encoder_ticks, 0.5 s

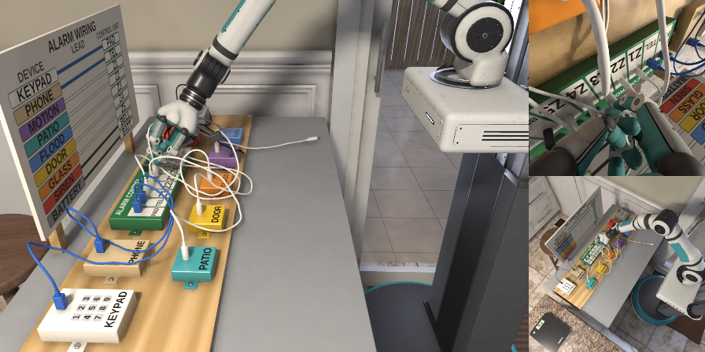R joints 4 48 95 81 29 -92, 753 71 926, 51 44 -74, 78 13 61, 17, tips 0 32 88, 6 -2 143, -6 -9 126, -5 4 143, 18 4 103. Torso joints 734. Base. Camera 459 944 1377, 4 -87 -49, -100 -4 -1
2094,2591,3124,2969,2376,1001,17,0,32,88,6,-2,143,-6,-9,126,-5,4,143,18,4,103,734,0,0,2048

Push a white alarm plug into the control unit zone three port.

2096,2601,3122,2978,2375,989,22,0,28,100,-8,3,132,-12,-17,112,5,-6,133,20,6,93,734,0,0,2048
